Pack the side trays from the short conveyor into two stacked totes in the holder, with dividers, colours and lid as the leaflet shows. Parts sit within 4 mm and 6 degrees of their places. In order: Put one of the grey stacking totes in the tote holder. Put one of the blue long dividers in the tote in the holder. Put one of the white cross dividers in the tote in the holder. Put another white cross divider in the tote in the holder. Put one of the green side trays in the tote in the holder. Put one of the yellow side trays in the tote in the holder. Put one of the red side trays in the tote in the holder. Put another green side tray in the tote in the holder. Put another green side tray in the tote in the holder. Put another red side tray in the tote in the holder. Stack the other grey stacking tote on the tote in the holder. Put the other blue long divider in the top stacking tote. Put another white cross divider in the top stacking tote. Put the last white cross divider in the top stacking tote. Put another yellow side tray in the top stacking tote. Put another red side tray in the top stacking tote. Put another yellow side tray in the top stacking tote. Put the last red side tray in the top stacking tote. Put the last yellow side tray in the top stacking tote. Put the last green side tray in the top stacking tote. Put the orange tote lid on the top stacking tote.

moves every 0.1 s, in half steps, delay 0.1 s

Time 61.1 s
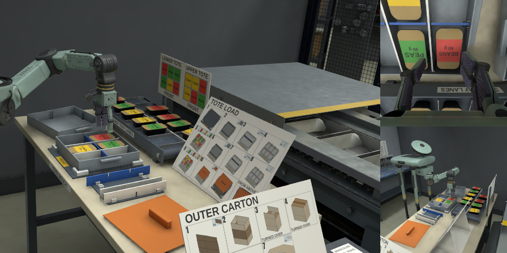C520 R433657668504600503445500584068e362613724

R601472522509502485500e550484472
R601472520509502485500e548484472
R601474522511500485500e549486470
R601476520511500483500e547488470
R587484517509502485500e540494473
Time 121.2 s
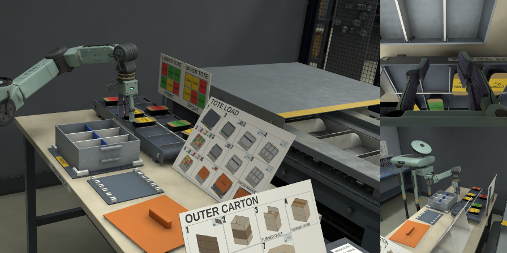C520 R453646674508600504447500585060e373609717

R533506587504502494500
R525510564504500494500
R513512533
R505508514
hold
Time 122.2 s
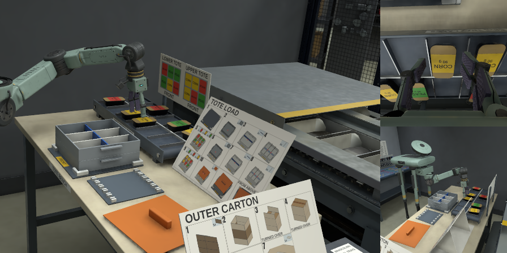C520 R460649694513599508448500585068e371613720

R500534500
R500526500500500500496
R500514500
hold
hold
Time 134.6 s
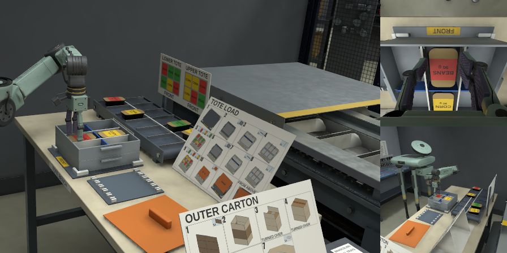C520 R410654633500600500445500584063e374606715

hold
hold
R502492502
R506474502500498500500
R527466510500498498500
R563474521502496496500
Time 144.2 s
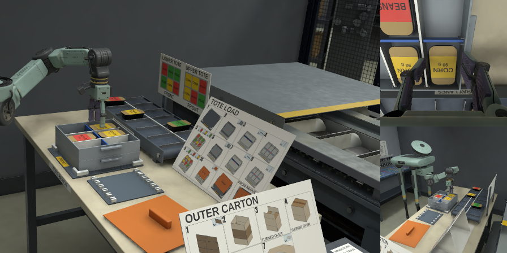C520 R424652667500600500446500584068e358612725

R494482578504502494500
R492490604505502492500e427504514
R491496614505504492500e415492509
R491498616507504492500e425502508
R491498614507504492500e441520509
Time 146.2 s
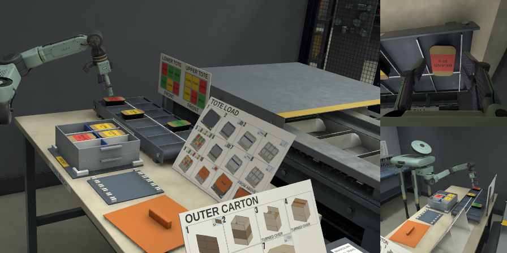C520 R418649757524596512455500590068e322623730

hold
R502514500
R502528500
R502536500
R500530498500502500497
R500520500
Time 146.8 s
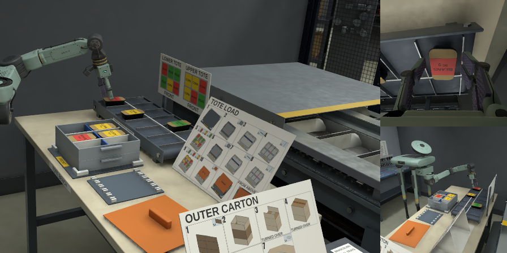C520 R419653757524596512455500589068e321625731

R500510500
hold
hold
hold
R500500500500500500489
hold
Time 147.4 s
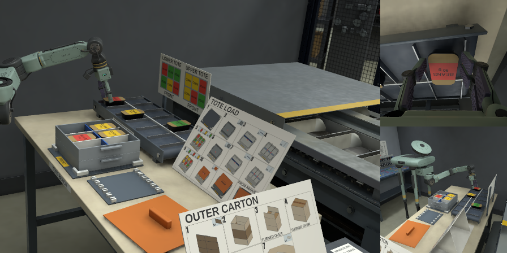C520 R418656757524596512456500590065e321627731

hold
hold
hold
hold
R500490500e498488498
R500472500e502478496
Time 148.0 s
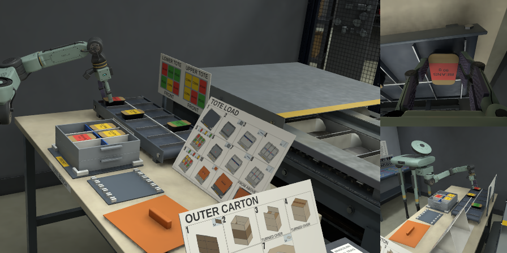C520 R418656757524596512456500590058e321627731

R504456480500498500500
R512452447498498502500
R521460417498498506500
R524478402498498506500e522470496
R524488396498498506500e522472496
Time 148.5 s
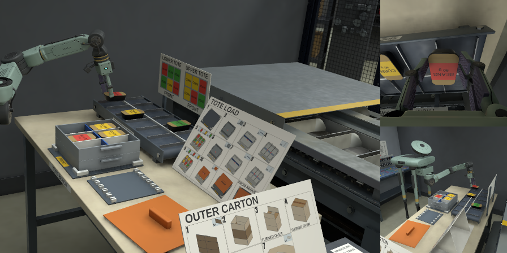C520 R421646745521597511455500589058e324621730

R523490391496498506500e531470494
R524492394496496506500e537474495
R524494394496496506500e542478495
R524492394496498506500e547476494
R522492393496498506500e551472490
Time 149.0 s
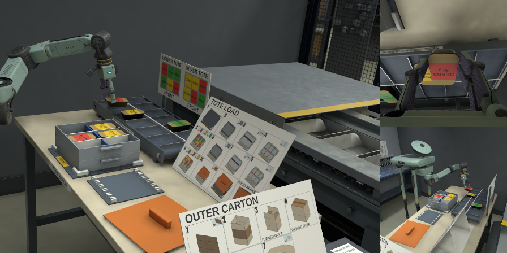C520 R427644720517598510452499588058e332613728

R524492394496498506500e555470486
R524492396496498506500e557470484
R524492396496498506500e562470481
R524492396496496506500e564470477
R524492394496496506500e566472473
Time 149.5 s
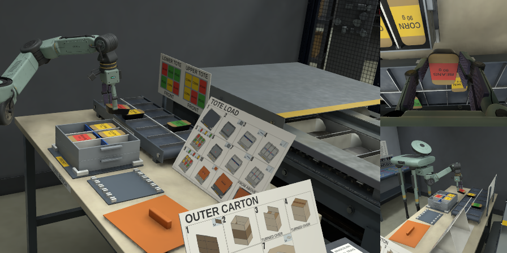C520 R433642689510599507450499587058e347605724

R524492396496498504500e576490476
R524490396496498504500e586506477
R524492394496498506500e583498468
R524492396496498506500e576484458
R524492394496498504500e580494454
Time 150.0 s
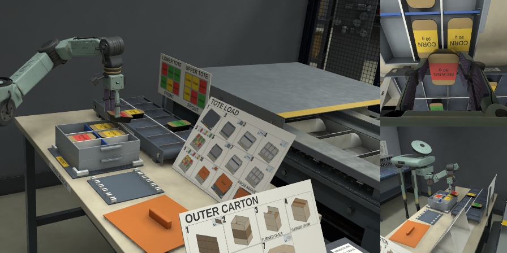C520 R439640664505600504448499585058e367602717

R524492394496496504500e586508453
R524496396496496506500
R519500413496498506500
R513506435
R509508463
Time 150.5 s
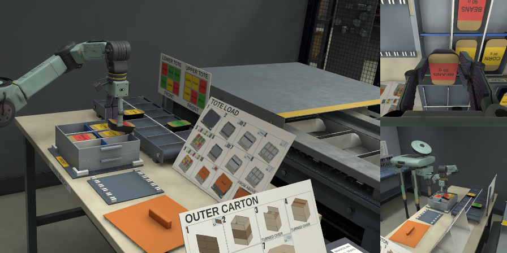C520 R445639636500600501446499584058e387601703

hold
R500500498
hold
hold
R500516500
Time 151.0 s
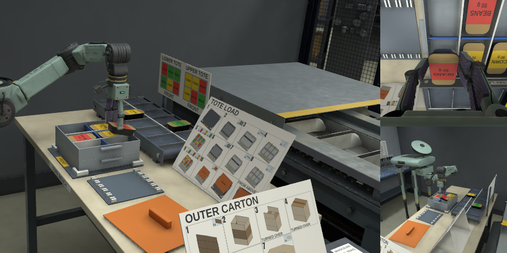C520 R445640632500600500446500584058e390601701

R498536500
R498548498e501516512
R498550498e501516510
R498540500e501514508
R500526502e500512506
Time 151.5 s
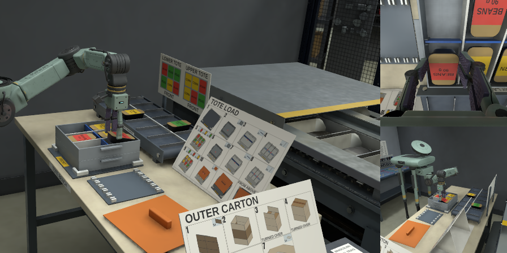C520 R445650632500600500446500584058e391604703

Re500504502
R500502500
hold
hold
R500500500498500500510
hold
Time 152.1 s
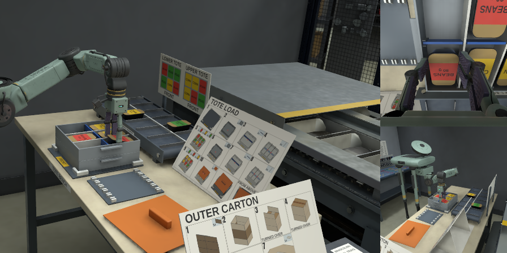C520 R445653632500600500446500584058e391606703

hold
hold
R500498500
R501488508502500500500
R500476522
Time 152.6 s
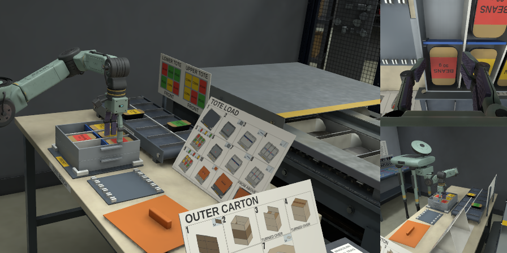C520 R445652632500600499446501584068e391606704

R500478554502498496500
R499486584504498494500e449498540
R500492602505500492500e438502547
R500496602507500492500
R498498602507500492500
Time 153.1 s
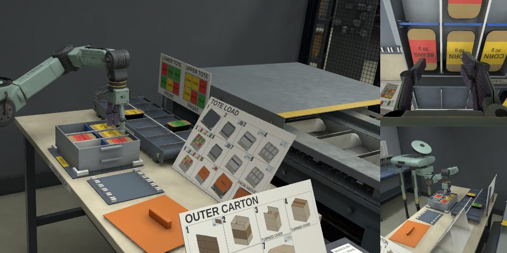C520 R445648648504600502445501584068e381605711

R500498608507498490500
R500498608507498490500
R500498606507500492500e442512530
R498498606507500492500e442510526
R498498604507498492500e446512524
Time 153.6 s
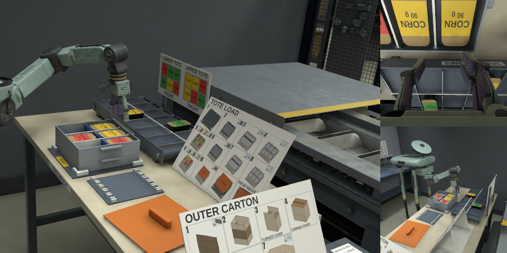C520 R445647676512599507445501583068e366610721

R500498606507498492500e448514522
R500498604507500492500e452514518
R500500604507500492500e455516517
R498500600507500492500e457518515
R500506576505498492500e469514510
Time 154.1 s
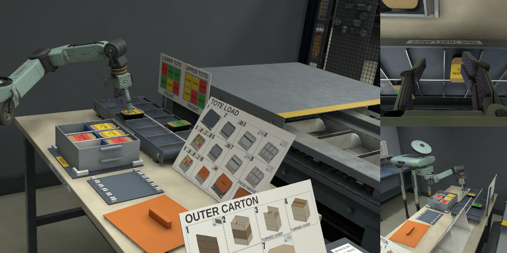C520 R445647701518598512445500583068e353614727

R500510546e481512507
R500508522502500498500
hold
hold
R500500500
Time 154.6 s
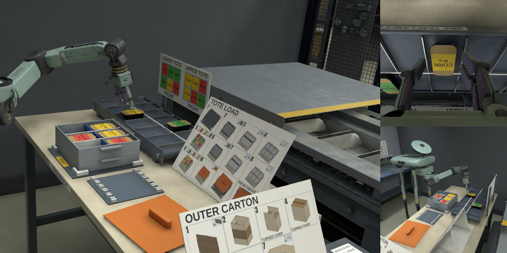C520 R445649715522597514444500583068e348616728

R500502500
R500516500
R500528500
R500536500
R500532500500500500497
R500520500
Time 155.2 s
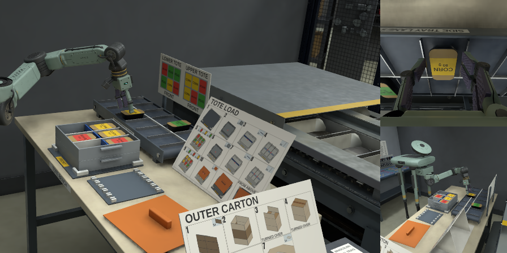C520 R445653715522597514444500583068e348619729

R500508500
hold
R500500500500500500489
hold
hold
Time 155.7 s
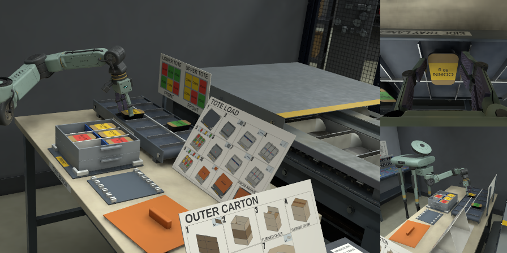C520 R445656715522597514444500583062e348621730

hold
R500496500
R500482500
R496464494
R480452470500500502500e495468492
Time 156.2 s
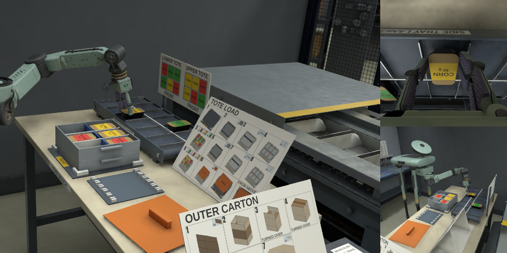C520 R445654715522597514444500583058e348620729

R462450445498500504500e489464491
R448462426495500508500e487470493
R442476415493500510500e488478495
R439484411493500510500e490480493
R439484411493500510500e492480493
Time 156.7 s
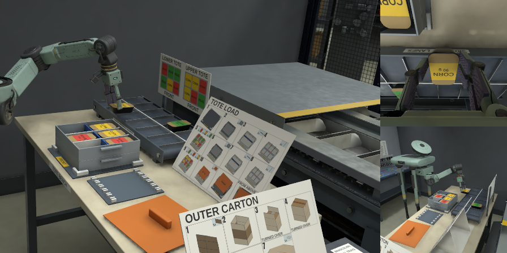C520 R434644699517598512444500583058e345613728

R437486411493500511500e494480494
R439486409491502511500e499478492
R439486411491502509500
R437484409493500510500
R439484411493500510500
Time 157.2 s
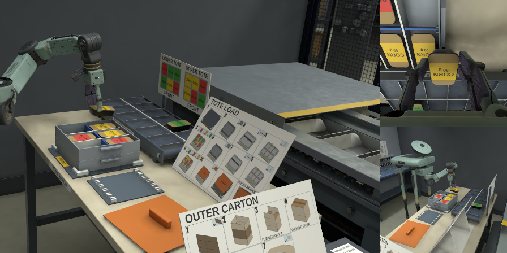C520 R419641678510599507445500583058e344607726

R439486409493502511500e509468485
R439490411491502509500
R442494415493500510500
R457506436493500508500
R473516460496500506500
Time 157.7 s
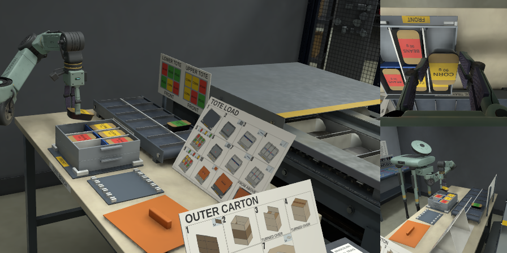C520 R402638654502600502445499584058e346600722

R487514483
R496506494
R500500498
hold
R500502500
R500518500
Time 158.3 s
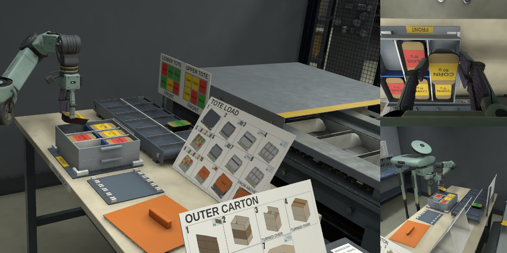C520 R399640650500600500445500584058e347599721

R500534500
R498546500
R498548500e511530513
R500540500e517536515
R502526500e519532512
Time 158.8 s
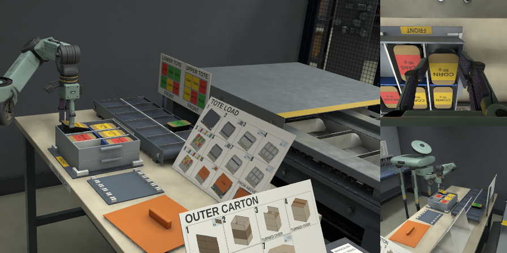C520 R399649650500600500445500584058e348603723

Re510518507
R500502500
hold
hold
R500500500500500500510
hold
